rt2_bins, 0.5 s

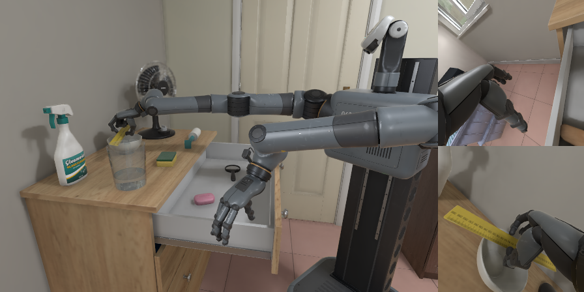R 661 -784 255, 18 -28 -94, 73 -61 31, 16, tips 16 24 108, 26 67 110, 6 45 64, -13 42 57. L 601 -85 155, 0 0 -100, -100 0 0, 96, tips 17 13 122, 29 -106 123, 6 -107 125, -18 -107 121. Camera 978 342 564, -57 -75 -32, -80 61 0

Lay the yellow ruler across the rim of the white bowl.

0 123 124 116 137 121 128 252 128 128 128 128 128 128 128 128 128 128 128 128 128 128 128 128 128 128 0 128 128 128 128 128 128 128 128 128 128 128 128
